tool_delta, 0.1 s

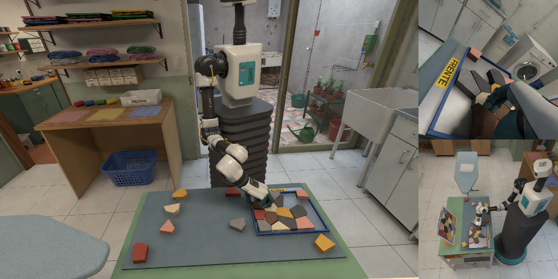R 165 626 551, 9 100 -2, 97 -9 -20, 44, tips 15 17 124, 24 75 125, 6 76 125, -10 43 56, -22 42 51. Base. Camera 674, -3 49 87, 100 6 0

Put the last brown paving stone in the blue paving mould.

R500496502489500500485t501510499i500495500m500496499r500500500l500500500 B500500500
